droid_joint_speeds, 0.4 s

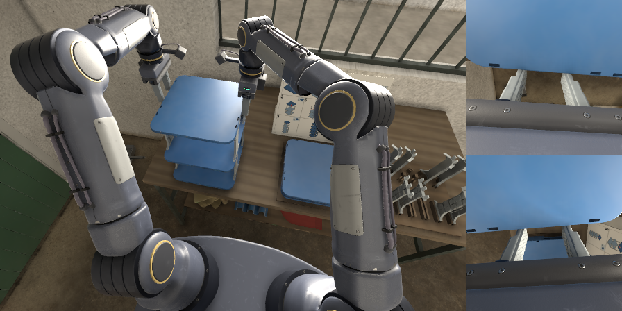R joints -29 65 10 43 -22 85 -52, 563 91 319, -5 4 -100, 100 2 -5, 50. L joints 9 38 -5 62 -16 78 -98, 558 367 321, -4 -3 -100, -100 -2 4, 50. Torso joints 574. Base. Camera 42 17 835, 53 12 -84, 22 -98 0

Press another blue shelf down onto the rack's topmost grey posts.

[-0.02, -0.01, 0.00, -0.07, 0.01, 0.07, -0.01, 0.54, -0.01, -0.02, 0.00, -0.04, 0.00, 0.06, 0.00, 0.54, 0.000, 0.000, 0.000, 0.000]
